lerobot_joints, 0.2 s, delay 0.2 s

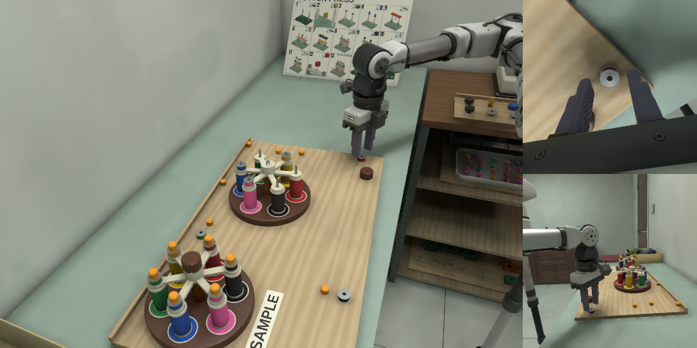R joints 83 93 -88 133 -87 90 -106, 576 -104 45, 0 0 -100, -41 -91 0, 37. Torso joints 523. Base. Camera 406 742 576, 39 -71 -58, -89 -45 -5
{"j1.pos": 83.5, "j2.pos": 92.5, "j3.pos": -88.4, "j4.pos": 132.8, "j5.pos": -87.1, "j6.pos": 89.8, "j7.pos": -106.4, "grip.pos": 34, "t1.pos": 522.9, "forward.pos": 0.0, "left.pos": 0.0, "turn_left.pos": 0.0}

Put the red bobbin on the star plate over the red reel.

{"j1.pos": 83.5, "j2.pos": 91.3, "j3.pos": -91.5, "j4.pos": 132.9, "j5.pos": -90.0, "j6.pos": 88.4, "j7.pos": -106.3, "grip.pos": 34, "t1.pos": 522.9, "forward.pos": 0.2, "left.pos": 0.1, "turn_left.pos": 0.0}
